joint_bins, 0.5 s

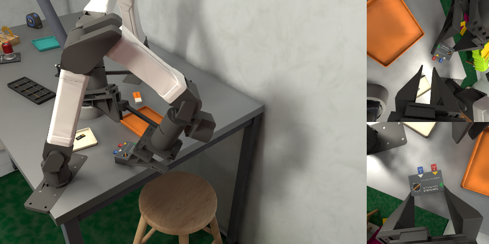R joints 22 19 115 69 78 22, 222 -178 25, -43 5 -90, 5 100 3, 70. L joints 88 17 99 45 102 -83, 153 -110 82, 23 -30 -93, 15 -93 34, 24. Camera 512 -836 660, -19 78 -60, 97 25 2

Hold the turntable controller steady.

127 131 129 125 126 132 203 127 145 123 112 118 82 82
